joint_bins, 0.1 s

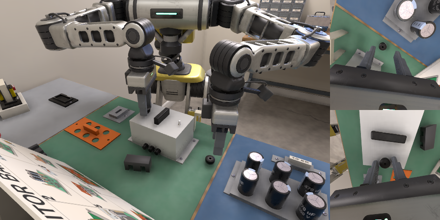R joints 84 16 -85 98 -95 94 -9, 400 -1 102, 0 0 -100, 100 2 0, 33. L joints 74 42 -74 93 -102 96 141, 482 208 78, 0 0 -100, 100 5 0, 46. Torso joints 387. Base. Camera 863 171 408, -82 -20 -54, -22 97 -2

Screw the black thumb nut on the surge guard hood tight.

129 128 127 128 129 127 85 76 128 128 128 128 128 128 128 107 128 128 128 128
